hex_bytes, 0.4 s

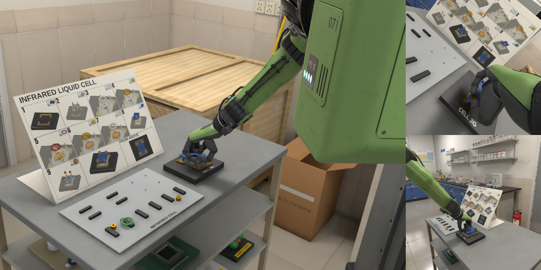R 30 613 1112, 0 100 0, -91 0 41, 1, tips 13 35 107, 23 58 109, 7 44 69, -10 42 62. Base. Camera 658, 3 42 91, 100 -7 0

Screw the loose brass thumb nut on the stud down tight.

800800800800800800FFF8197FB7F67DC7FE804800800800800800800800800800
